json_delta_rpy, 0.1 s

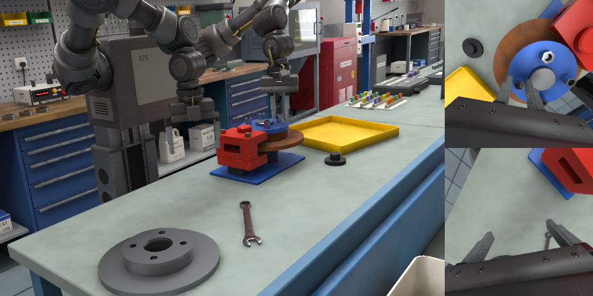R 419 -161 140, 0 -1 -100, 59 80 -1, 110. L 458 186 155, -1 0 -100, -86 -50 0, 28. Base. Camera 1211 -940 459, -64 71 -29, 76 65 -7

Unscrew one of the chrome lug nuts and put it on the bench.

{"left": {"position": {"x": -0.1, "y": 0.1, "z": 0.0}, "rotation": {"roll": -0.2, "pitch": -0.3, "yaw": -11.9}}}
